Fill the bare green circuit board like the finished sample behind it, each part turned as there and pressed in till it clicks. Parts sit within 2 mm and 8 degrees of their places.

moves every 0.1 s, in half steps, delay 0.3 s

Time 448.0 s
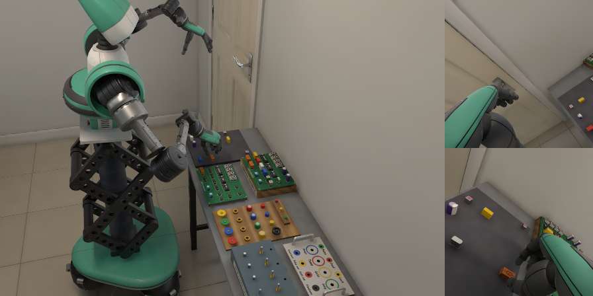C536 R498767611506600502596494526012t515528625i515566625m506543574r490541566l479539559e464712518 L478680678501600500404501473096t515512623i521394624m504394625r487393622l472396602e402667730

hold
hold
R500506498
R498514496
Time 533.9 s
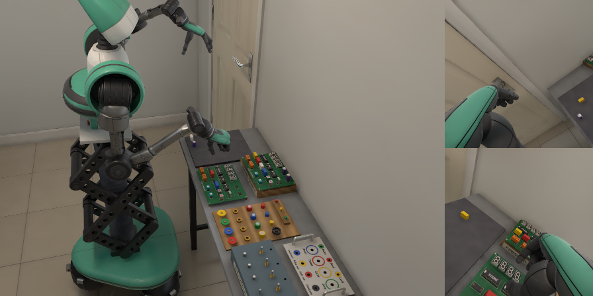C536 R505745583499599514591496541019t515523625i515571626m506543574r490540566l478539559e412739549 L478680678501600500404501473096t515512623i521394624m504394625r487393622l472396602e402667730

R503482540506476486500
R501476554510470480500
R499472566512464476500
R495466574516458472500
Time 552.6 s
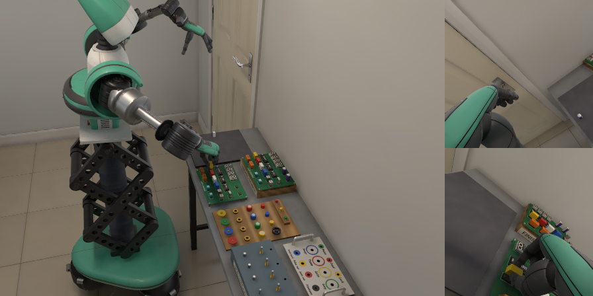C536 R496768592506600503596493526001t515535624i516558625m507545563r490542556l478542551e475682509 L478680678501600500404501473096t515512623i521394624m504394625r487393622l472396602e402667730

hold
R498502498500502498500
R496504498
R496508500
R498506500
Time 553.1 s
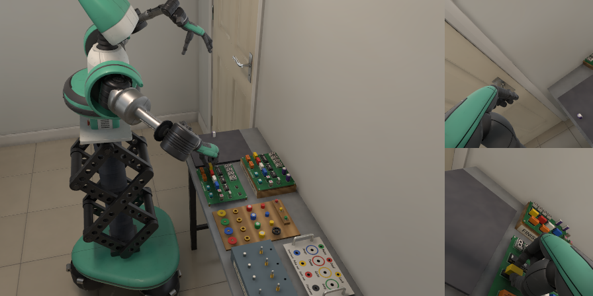C536 R496769591506600503596494526001t515535624i516558625m507545563r490542556l478542551e474682508 L478680678501600500404501473096t515512623i521394624m504394625r487393622l472396602e402667730

R500506500
R500504500
hold
hold
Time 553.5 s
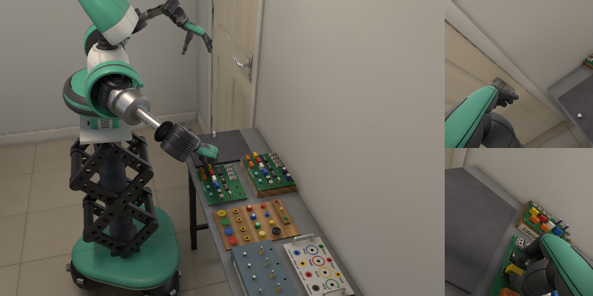C536 R495771591507600503597493525001t515535624i516558625m507545563r490542556l478542551e475683508 L478680678501600500404501473096t515512623i521394624m504394625r487393622l472396602e402667730

R500508498t502514496i502486495m500500501r500501500l500500501
R498516498t504525490i505476489r500500501
R498520496t505535482i507467481
R498526496t505535482i507466480
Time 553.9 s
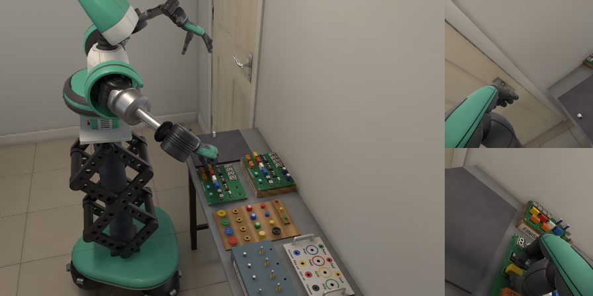C536 R495771591507600503597493525001t515535624i516558625m507545563r490542556l478542551e475683508 L478680678501600500404501473096t515512623i521394624m504394625r487393622l472396602e402667730

R498528496r500501499
R498530496m500500499
Rt505534482l501500499
hold
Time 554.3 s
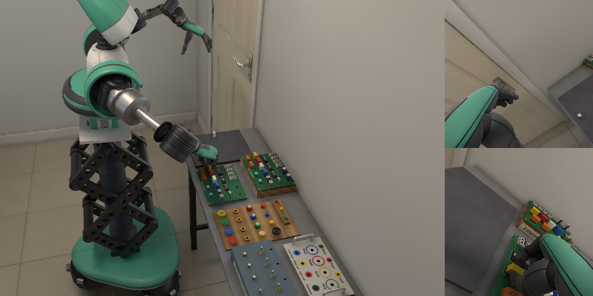C536 R495772591508600503596492525000t515537623i516557625m507545563r490542557l478542551e474684508 L477680678501600500404501473096t515512623i521394624m504394625r487393622l472396602e402667730

hold
R502514496t502518493i503481492
R502500498t500500501i500499500l500500501e504492502
R504498500t500499500i500501500
Rt500499500i500501500
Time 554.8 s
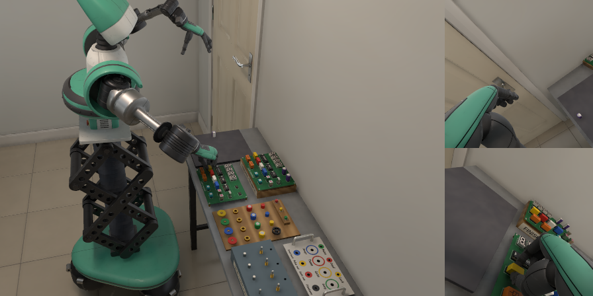C536 R495772591508600503596491525000t515538623i516557625m507545563r490543556l478542551e474685508 L477680678501600500404501473096t515512623i521394624m504394625r487393622l472396602e402667730

R500498500t500500499i500502500
R500496500t500499499i500503500
R502488504t500498499i500504500
R502480512i500502500
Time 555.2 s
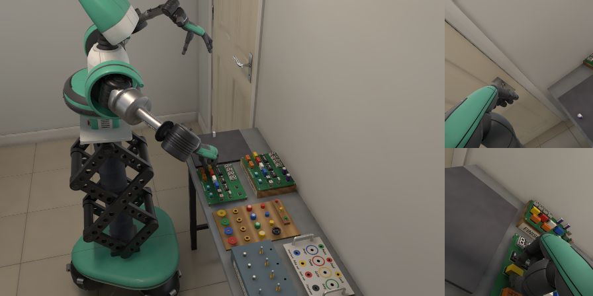C536 R496772591507600503597493525003t515534624i516559625m507545563r490543556l478542551e475683509 L478680678501600500404501473096t515512623i521394624m504394625r487393622l472396602e402667730

R502472530
R501470550t500497500i499503500m500500502r500499502l500499501
R503474572500498500500t500494501i499505500m500497504r500498504l500500503e535504559
R505480588m499499507r500497505l500499504e541508577
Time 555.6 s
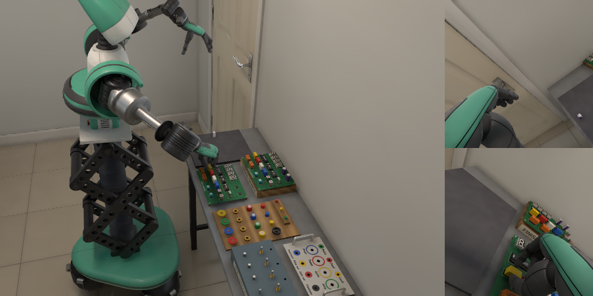C536 R496770591507600503597493525007t515532623i516562625m507545562r490543556l478542551e475683509 L478680678501600500404501473096t515512623i521394624m504394625r487393622l472396602e402667730

R504488602500498500500i500503500m499500504r500499506e541514593
R504494608500498500500m500500503r500499504l501497504e535518599
R504498610i500501500m500501504r500500504l501498503e526520602
R504498608500498500500l501499503e518518600
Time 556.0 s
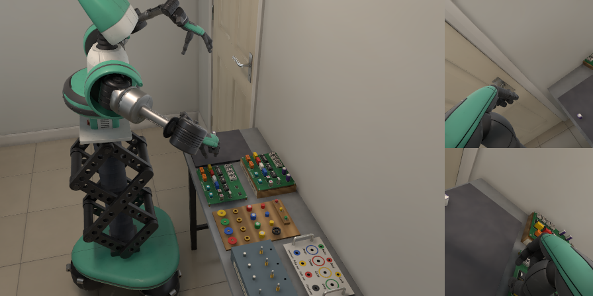C536 R496764605507600503596493526012t515527624i515566625m507543566r490541560l478541554e481684519 L478680678501600500404501473096t515512623i521394624m504394625r487393622l472396602e402667730

R502500610m500501504e510518600
R504498608500498500500r500500501e503516598
R504500602502496500500m500500502l500500501e497514592
R505502592e491510582
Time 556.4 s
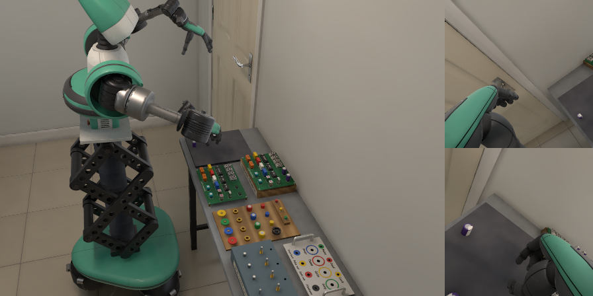C536 R497764627506600502596493527015t515526624i515569625m506544571r490540565l479538558e487687540 L478680678501600500404501473096t515512623i521394624m504394625r487393622l472396602e402667730

R503506576
R501506558
R499510536500498500500
R502508520
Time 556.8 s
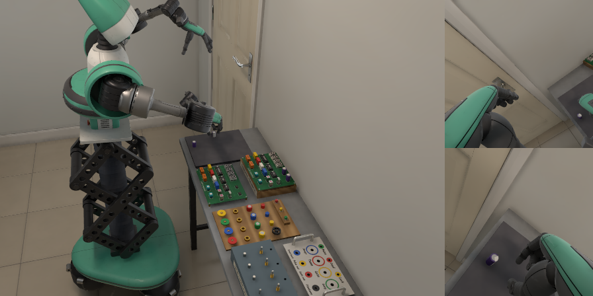C536 R498764647506600503596494529016t515526624i515569625m507544574r490540566l479539559e487690559 L478680678501600500404501473096t515512623i521394624m504394625r487393622l472396602e402667730

R502506508
hold
hold
hold
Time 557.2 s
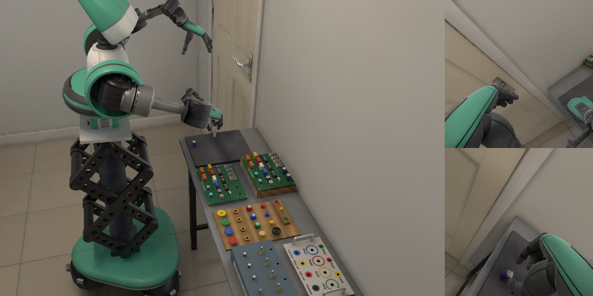C536 R498766656506600503595494530016t515526624i515569625m507544574r490540566l479539560e484692567 L478680678501600500404501473096t515512623i521394624m504394625r487393622l472396602e402667730

R498508498
R498518498
R498526500
R500526500t500502500i500498500
R500522500t500504500i500495500
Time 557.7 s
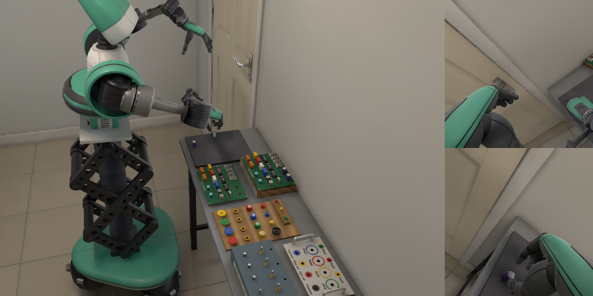C536 R499767657506600503595493530016t515526624i515569625m507544574r490540566l479539560e484693567 L478680678501600500404501473096t515512623i521394624m504394625r487393622l472396602e402667730

R498514500
Rt500503500i500495500
R500500500t500503500i500495500
Ri500495500
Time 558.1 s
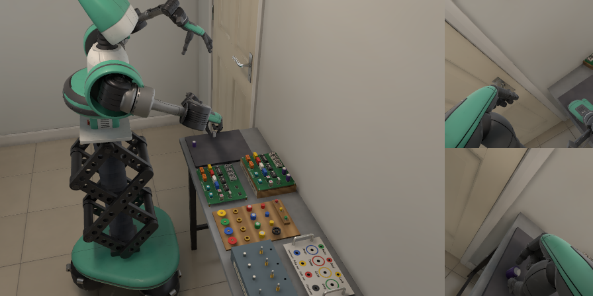C536 R498772656506600503595494530013t515527624i515567625m507544574r490540566l479539560e483695568 L478680678501600500404501473096t515512623i521394624m504394625r487393622l472396602e402667730

Rt500503500i501495500
Rt500501500i500498499
Rt501505499i501494498m500500499r500500499l500501499
Rt501510497i501490496m500500497r500500497l501500497
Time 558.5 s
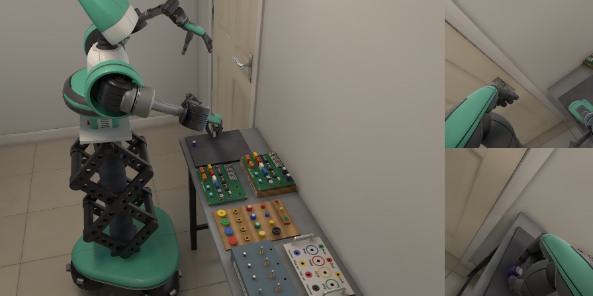C536 R498773657506600503595494530007t515530624i515562626m506544574r490540566l479539560e483696568 L478680678501600500404501473096t515512623i521394624m504394625r487393622l472396602e402667730

Rt501511497i502490497e506488506
Rt501512497i502490497m500500497r500500497l501500497e510474512
Rt501511497m500500497r500500497l501500497e510466518
R500494500i501489497m500500497
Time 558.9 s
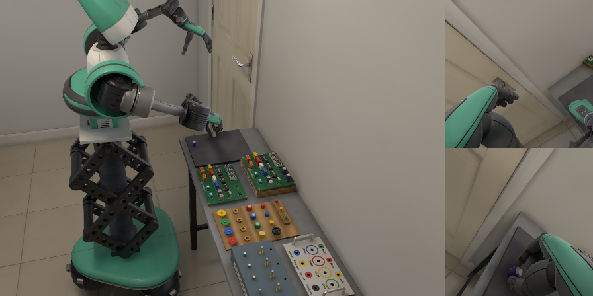C536 R498773657506600503595493530006t515531624i516560625m507544573r490540565l479539558e483696568 L478680678501600500404501473096t515512623i521394624m504394625r487393622l472396602e402667730

R500488500m500500497r500500497l500500498
R500482494
R504478486500496500500m500500497r499500497l500501498
R508478472500488500500
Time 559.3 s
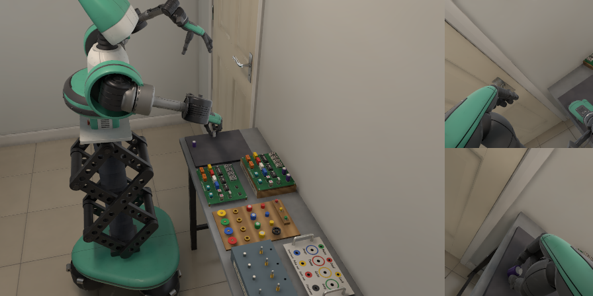C536 R498772657506600503595493530005t515532624i516560625m507544569r491540561l480539555e484690571 L478680678501600500404501473096t515512623i521394624m504394625r487393622l472396602e402667730

R513482458500474500500
R517486444498458500500m500500497r500501499l500501499
R521486430498438500500e520450396
R523488422500426500500e514438388
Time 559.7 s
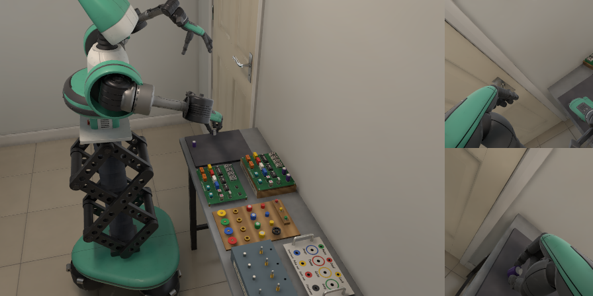C536 R499768654506600503594493533005t515532624i516560626m507544566r490540558l479540553e486688567 L478680678501600500404501473096t515512623i521394624m504394625r487393622l472396602e402667730

R521490418500420502500m500501499r500501499l500501499e506432396
R519494418500420502500e499426422
R521494420500420502500e499406460
R521494430500430500500r500502499
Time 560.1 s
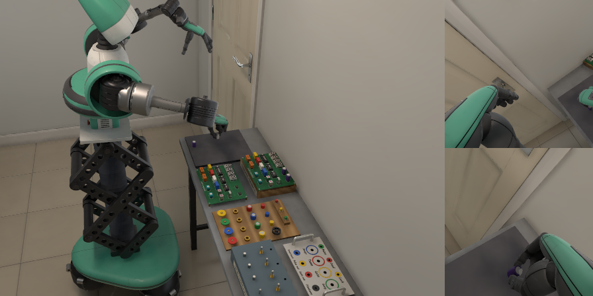C536 R503766641505600504575493566005t515532624i516560626m507544563r490541557l479541552e490679548 L478680678501600500404501473096t515512623i521394624m504394625r487393622l472396602e402667730

R519496450500450500500
R514496468500466500500
R510498476500472500500e500468524
R508498474500474502500e498486502
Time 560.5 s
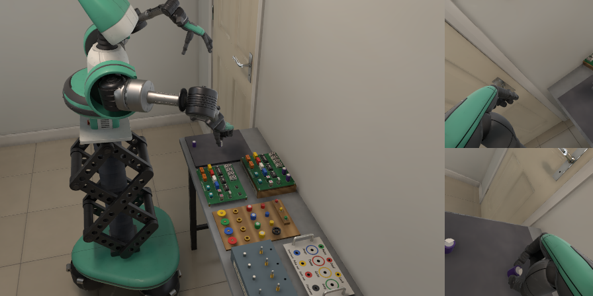C536 R506765625502600506530494595006t515532624i516560626m507545563r490542556l478542551e490662537 L478680678501600500404501473096t515512623i521394624m504394625r487393622l472396602e402667730

R506500470498474502500e498514478
R509500462498466500500e496518468
R515502446498448500500e497532464
R523498432500430500500e495542462
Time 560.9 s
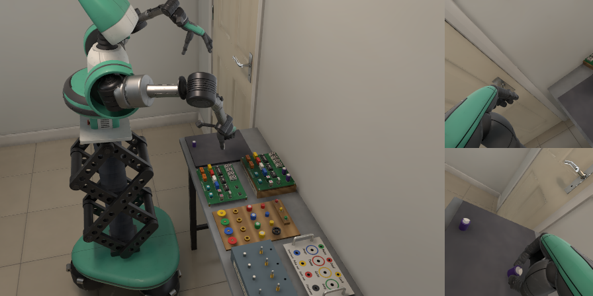C536 R508764620501600507508493599006t515532624i516560626m507545563r490543556l478542551e490655540 L478680679501600500404501473096t515512623i521394624m504394625r487393622l472396602e402667730

R523502420498422500500e493556462
R523500418500420500500e494562476
R521500418500420502500e498556496
R521500418498420502500e502544514
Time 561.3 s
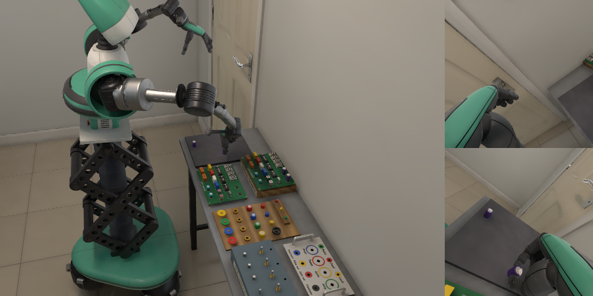C536 R511764609499600506474494597006t515532624i516560626m507545563r490543556l478542551e489661533 L478680678501600500404501473096t515512623i521394624m504394625r487393622l472396602e402667730

R521500422498418500500e507528534
R521500424500418500500
R521502426500420502500e507522540
R519506428500420502500e505524536
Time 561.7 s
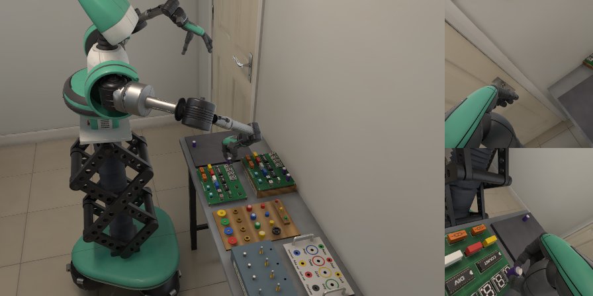C536 R516765592496600504428495569006t515532624i516560626m507545563r490543556l478542551e488671530 L478680678501600500404501473096t515512623i521394624m504394625r487393622l472396602e402667730

R519510432500418502500
R517510442500422500500
R513514454500434500500
R508514468500450500500
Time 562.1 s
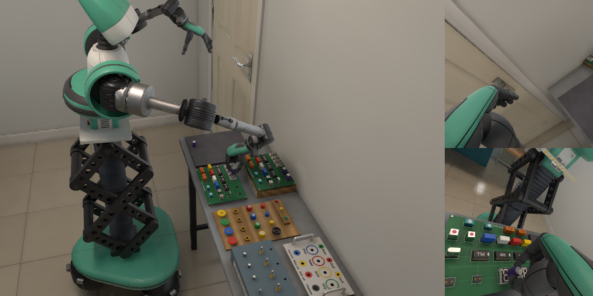C536 R520765576494600501402494520006t515532624i516560626m507545563r490543556l478542551e489676537 L478680678501600500404501473096t515512623i521394624m504394625r487393622l472396602e402667730

R504512482500468500500
R502510492500484500500
R502506498500494500500
hold
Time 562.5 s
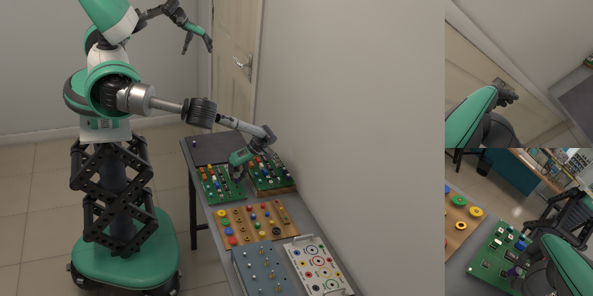C536 R523768566494600498403494475006t515532624i516560626m507545563r490543556l478542551e490677542 L478680678501600500404501473096t515512623i521394624m504394625r487393622l472396602e402667730

hold
hold
R496502502498498502500
R496504504496494504500
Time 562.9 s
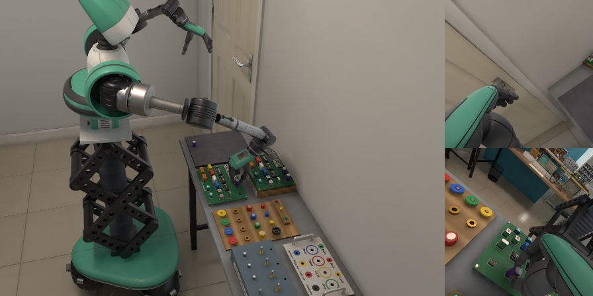C536 R523769564494600498406493468006t515532624i516560626m507545563r490543556l478542551e490678543 L478680678501600500404501473096t515512623i521394624m504394625r487393622l472396602e402667730

R496506502
R500506500
R500506500
R500506500
hold
